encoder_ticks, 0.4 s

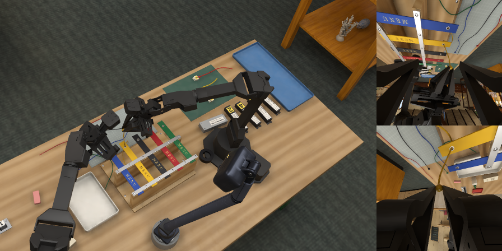R joints 50 -9 113 0 32 -7, 343 -129 1009, 44 53 -73, -82 56 -9, 11. L joints 55 22 65 27 64 -48, 319 -39 1035, -6 -62 -78, 99 -11 1, 66. Camera -257 546 2343, 27 -52 -81, -76 -63 15
2622,1949,3339,2043,2412,1965,11,2670,2304,2790,2355,2778,1503,66

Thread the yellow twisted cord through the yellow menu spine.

2646,1988,3400,2036,2332,1972,9,2670,2304,2790,2355,2778,1503,66
